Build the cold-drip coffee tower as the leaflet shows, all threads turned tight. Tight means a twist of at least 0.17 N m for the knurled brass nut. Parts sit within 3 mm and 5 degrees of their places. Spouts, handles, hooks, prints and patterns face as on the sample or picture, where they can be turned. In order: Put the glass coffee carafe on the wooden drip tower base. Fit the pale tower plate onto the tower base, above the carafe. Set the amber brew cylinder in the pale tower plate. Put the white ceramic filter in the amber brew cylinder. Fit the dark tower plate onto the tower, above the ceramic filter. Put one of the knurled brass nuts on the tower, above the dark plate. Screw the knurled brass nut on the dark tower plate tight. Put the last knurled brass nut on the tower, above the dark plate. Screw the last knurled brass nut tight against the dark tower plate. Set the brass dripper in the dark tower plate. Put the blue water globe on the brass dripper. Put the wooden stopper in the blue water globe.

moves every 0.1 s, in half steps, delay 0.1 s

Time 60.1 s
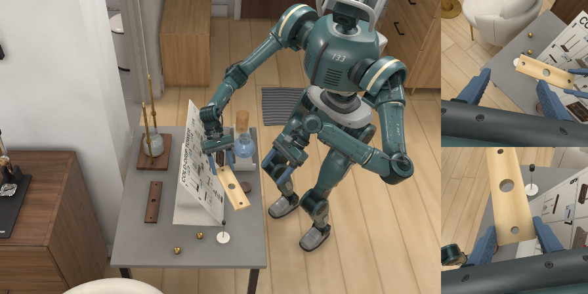C548 R510816511526575439408499460058e522789613 L550783477447577465444499583074e646765473

R444424560499488499500
R442426561499492499500
R441430562500494500500
R441432562
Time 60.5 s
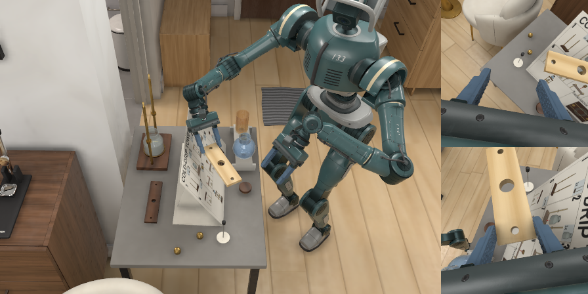C548 R498800524531574441412499452058e515782619 L550783477447577465444499583074e646765473

R437434564
R437438564500502500500
R434440567500506500500
R434444570500508500500e485470527
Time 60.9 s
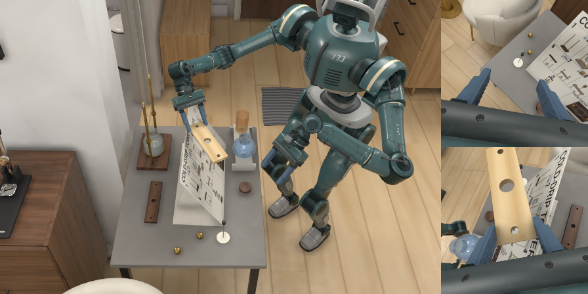C548 R485786537532575442413499451058e509773625 L550783477447577465444499583074e646765473

R433450571500512500500
R428456573500516500500
R426460576500520500500
R426466578500522500500
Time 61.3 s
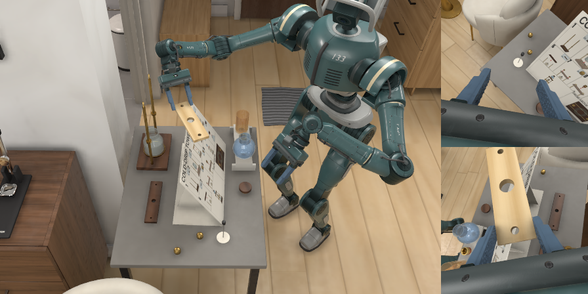C548 R471775553527575439409499459058e506766632 L550783477447577465444499583074e646765473

R426472578500526500500
R424478580499530499500
R422482583499532499500
R423484581500530500500
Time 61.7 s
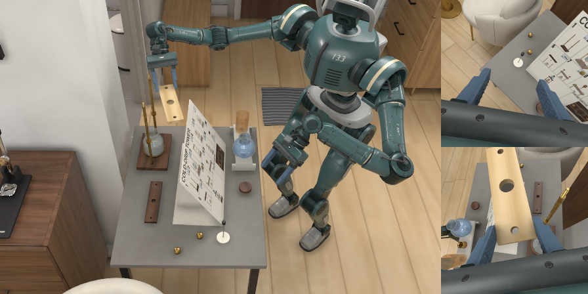C548 R455768570515574435403500476058e504760640 L550783477447577465444499583074e646765473

R433484571500528500500
R444488560500524500500
R460492542501518501500
R475496526501510501500
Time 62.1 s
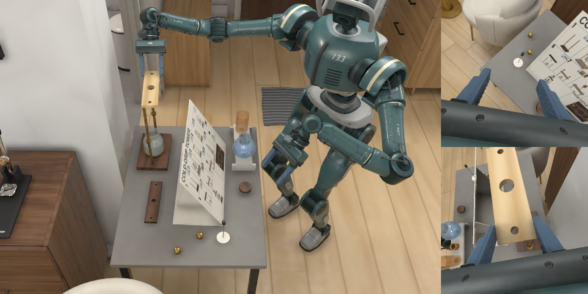C548 R441765585502574433400500497058e504755646 L550783477447577465444499583074e646765473

R489498512500504500500
hold
hold
hold
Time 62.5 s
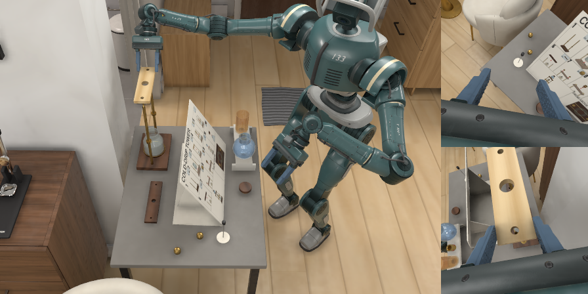C548 R438765589499575433400500501058e504754647 L550783477447577465444499583074e646765473

hold
R501506501499502501500
R503512503
R503520503497502500500
R500522500
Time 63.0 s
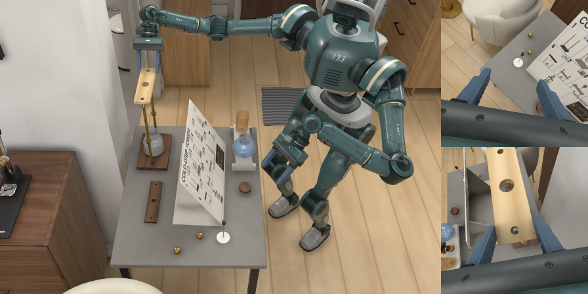C548 R438767589498574433400499502058e504755648 L550783477447577465444499583074e646765473

R500522500
R500522500
R500518500
R500514500
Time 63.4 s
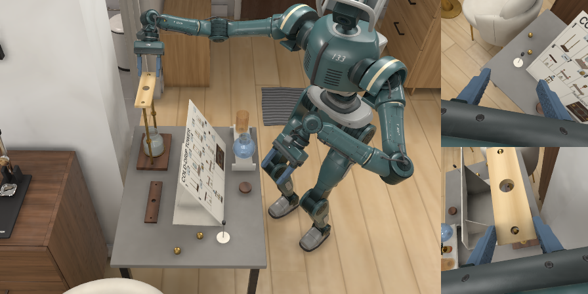C548 R438772589498574433400499502058e505758650 L550783477447577465444499583074e646765473

R500510500
R500508500
hold
hold
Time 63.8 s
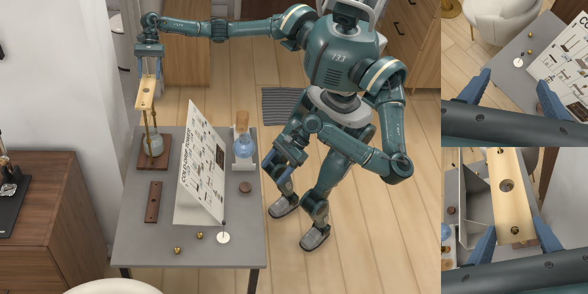C548 R438774589498574433400499503058e505760650 L550783477447577465444499583074e646765473

hold
R500508500
R500516500e501512496
R500526500
R500534500
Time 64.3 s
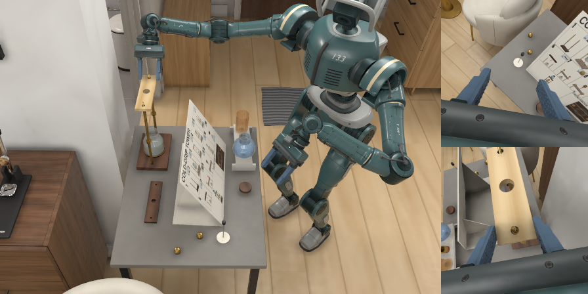C548 R438775589498574433400499503058e505761650 L550783477447577465444499583074e646765473

R500548500
R500562500
R501572499
R501576499
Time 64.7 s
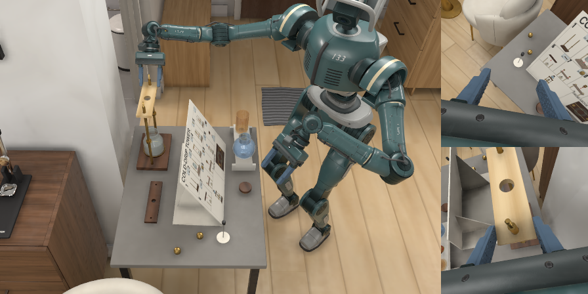C548 R438785589498574433400499503058e507765651 L550783477447577465444499583074e646765473

R500574500
R500574500
R500574500
R500574500
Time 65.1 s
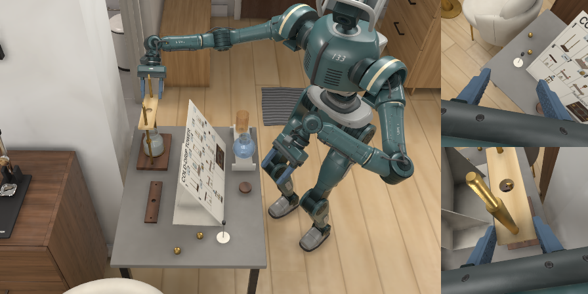C548 R438801589498574433400499503058e509771651 L550783477447577465444499583074e646765473

R500564500
R500554500
R500538500
R500526500
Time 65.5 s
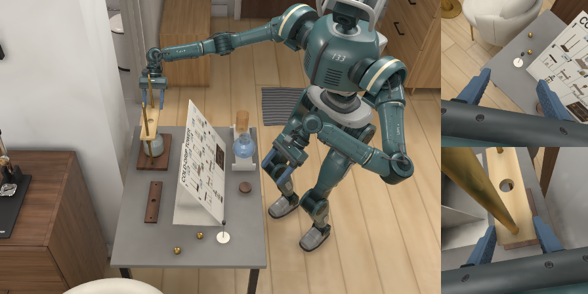C548 R438815589498574433400499503058e510775649 L550783477447577465444499583074e646765473

hold
hold
R500500500
hold
R500500500500500500518
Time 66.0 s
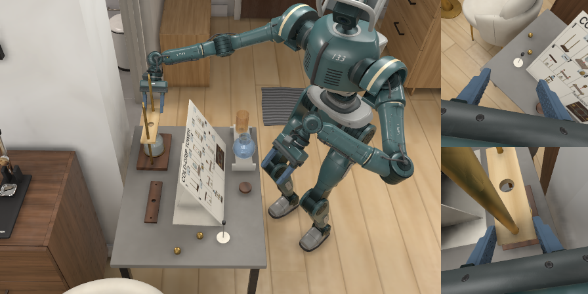C548 R438818589498574433400499503058e511776648 L550783477447577465444499583074e646765473

hold
hold
hold
hold
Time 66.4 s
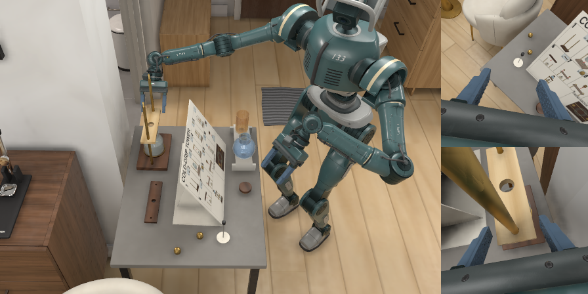C548 R438818589498574433400499503076e511776648 L550783477447577465444499583074e646765473

hold
R500492508
R500480517
R504462534
R510452545500498500505
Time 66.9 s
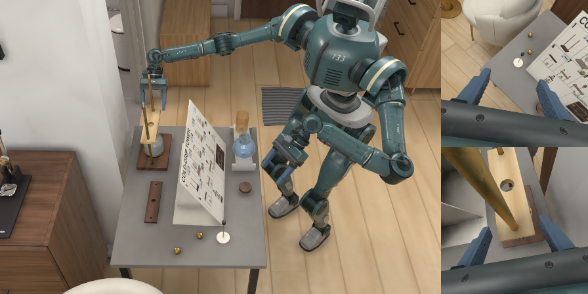C548 R438815591498574433400499503076e511776650 L550783477447577465444499583074e646765473

R532458544e517508560
R559474534501496499500
R586488529503494500500
R605492525503492500500
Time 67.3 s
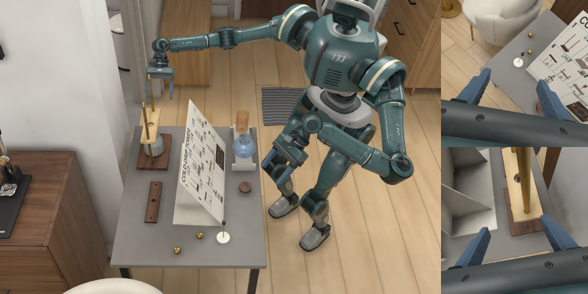C548 R447808600499575433400499501081e515777663 L550783477447577465444499583074e646765473

R617498519503490500500
R621502515504488498500
R620506507504484498500e549476574
R619510502503482500500e546478560
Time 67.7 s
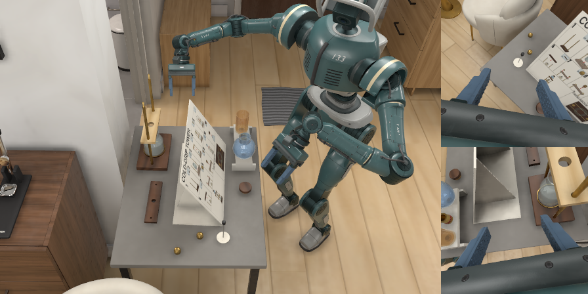C548 R471808604503577436400498493081e526775683 L550783477447577465444499583074e646765473

R619514500503482500500e542478551
R617518498503484500500e541486541
R616524494504484498500
R613530494504486498500
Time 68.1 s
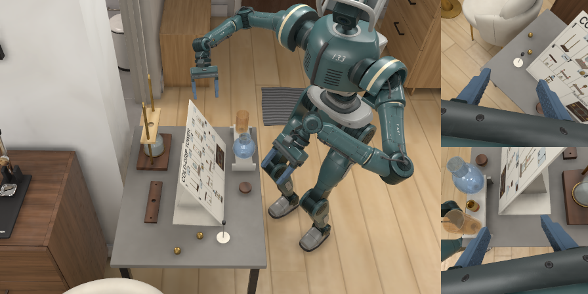C548 R495811603510579439402498481081e535771695 L550783477447577465444499583074e646765473

R612536493503488500500
R607542491503492500500
R596542492503492500500
R583538493503494500500
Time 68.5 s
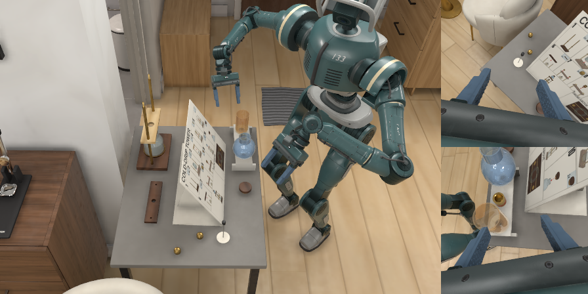C548 R518819601515580442404499474081e544773699 L550783477447577465444499583074e646765473

R561528494503496500500
R538518498
R518508498
hold
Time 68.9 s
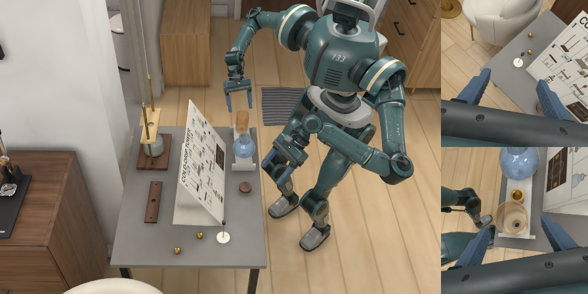C548 R530824600516581444404499471081e549775701 L550783477447577465444499583074e646765473

hold
hold
R500510494500498500500
R504520487
R508528480
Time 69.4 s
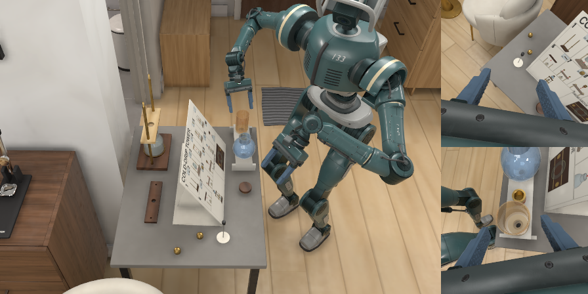C548 R530825600516581444404499471081e548776701 L550783477447577465444499583074e646765473

R508534477
R506532479
R505522483
R503512491
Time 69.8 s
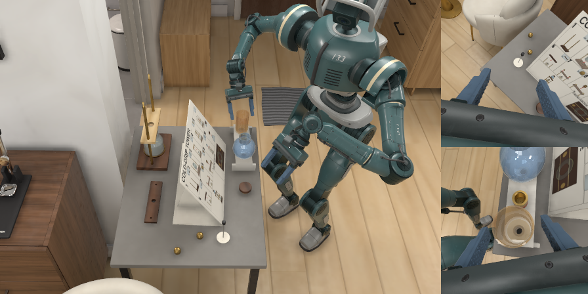C548 R532832595516581444405499470081e548781697 L550783477447577465444499583074e646765473

hold
hold
R500500500501500499460
R500500500501500499460
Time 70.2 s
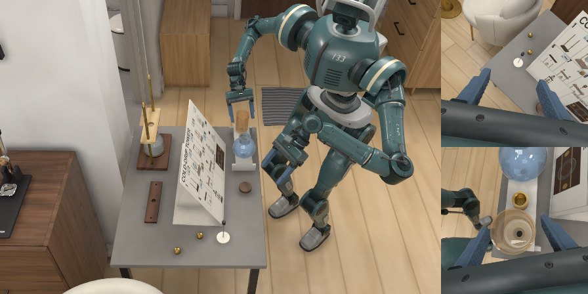C548 R532833594516581444404499471081e548783696 L550783477447577465444499583074e646765473

R500500500500500500460
R500498500500500500460
R500498500500500500460
R500500500500500500490
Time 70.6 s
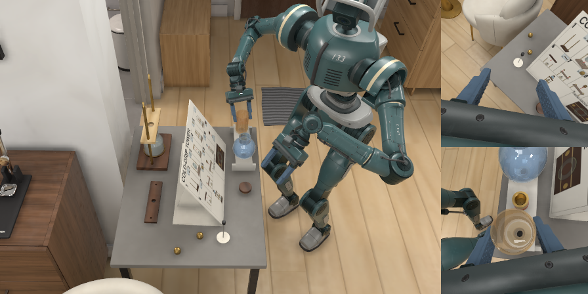C548 R532833594517581444404500471058e548783696 L550783477447577465444499583074e646765473

R500500500500500500490
R500500500500500500490
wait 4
R500486500
R500472500
R500450500
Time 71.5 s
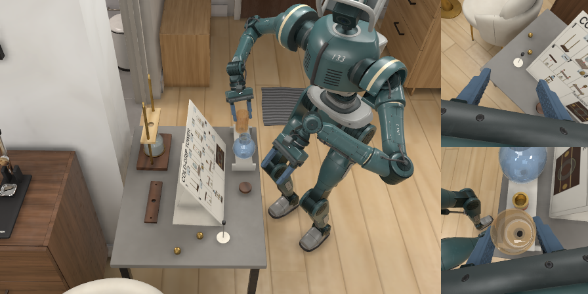C548 R532832594517581444404500471058e547783696 L550783477447577465444499583074e646765473

R496432499
R481424493500510500500
R464424488500520500500
R446422485499530499500
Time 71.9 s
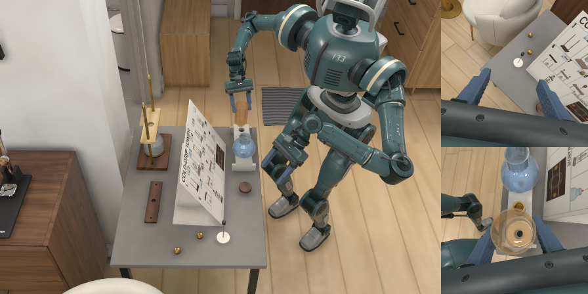C548 R529818593514582444403500475058e543777697 L550783477447577465444499583074e646765473

R434424482500536500500
R430422481500538500500
R427422481499540501500
R427422481499540501500
